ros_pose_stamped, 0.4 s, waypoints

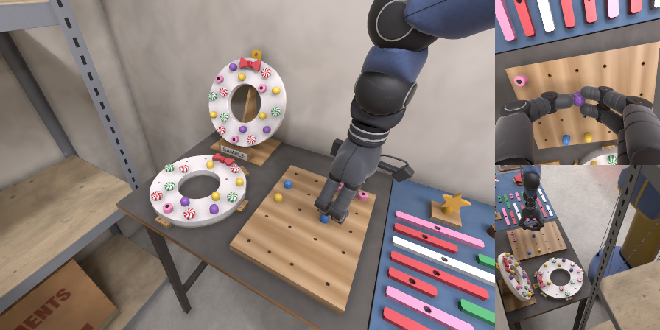R 758 -168 872, 0 1 -100, -94 33 0, 9, tips 0 -17 158, 15 14 160, -15 15 160. Base. Camera 366 -138 1263, 70 34 -62, 43 -90 -1
pose: {position: {x: 0.7582, y: -0.1680, z: 0.8719}, orientation: {x: -0.577, y: 0.817, z: 0.003, w: 0.004}}
gripper: {position: 0.0091}
thumb: {thumb_x: 0.0000, thumb_y: -0.0173, thumb_z: 0.1580}
index: {index_x: 0.0152, index_y: 0.0137, index_z: 0.1601}
middle: {middle_x: -0.0152, middle_y: 0.0148, middle_z: 0.1604}
base: {forward: 0.0000, left: 0.0000, turn_left: 0.000}

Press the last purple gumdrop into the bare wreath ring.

pose: {position: {x: 0.7776, y: -0.0699, z: 0.8719}, orientation: {x: -0.576, y: 0.817, z: 0.010, w: 0.000}}
gripper: {position: 0.0000}
thumb: {thumb_x: 0.0000, thumb_y: -0.0154, thumb_z: 0.1570}
index: {index_x: 0.0152, index_y: 0.0099, index_z: 0.1581}
middle: {middle_x: -0.0152, middle_y: 0.0100, middle_z: 0.1581}
base: {forward: 0.0000, left: 0.0000, turn_left: -0.001}
